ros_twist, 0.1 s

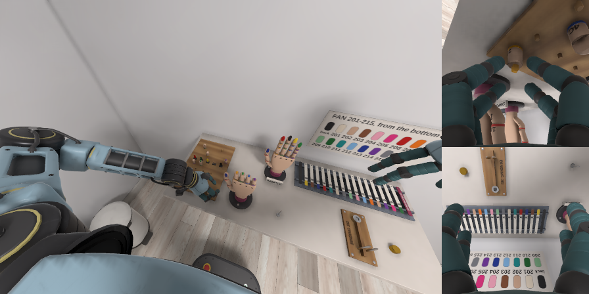R 419 -329 316, 0 0 -100, 0 100 0, 112, tips 19 -66 131, 19 66 131, -19 66 131, -19 -66 131. L 376 152 42, 32 -38 -87, 77 64 0, 24, tips 18 20 131, 19 -20 131, -19 -20 131, -19 20 131. Base. Camera 127 25 617, 63 22 -75, 33 -94 0

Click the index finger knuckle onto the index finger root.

right_twist: {linear: {x: 0.000, y: 0.000, z: 0.000}, angular: {x: 0.00, y: 0.00, z: 0.00}}
right_gripper: {position: 0.112}
right_thumb: {thumb_x: 0.000, thumb_y: 0.000, thumb_z: 0.000}
right_index: {index_x: 0.000, index_y: 0.000, index_z: 0.000}
right_middle: {middle_x: 0.000, middle_y: 0.000, middle_z: 0.000}
right_ring: {ring_x: 0.000, ring_y: 0.000, ring_z: 0.000}
left_twist: {linear: {x: 0.000, y: 0.000, z: 0.000}, angular: {x: 0.00, y: 0.00, z: 0.00}}
left_gripper: {position: 0.013}
left_thumb: {thumb_x: 0.000, thumb_y: -0.025, thumb_z: 0.000}
left_index: {index_x: 0.000, index_y: 0.030, index_z: 0.000}
left_middle: {middle_x: 0.000, middle_y: 0.025, middle_z: 0.000}
left_ring: {ring_x: 0.000, ring_y: -0.030, ring_z: 0.000}
cmd_vel: {linear: {x: 0.000, y: 0.000}, angular: {z: 0.00}}
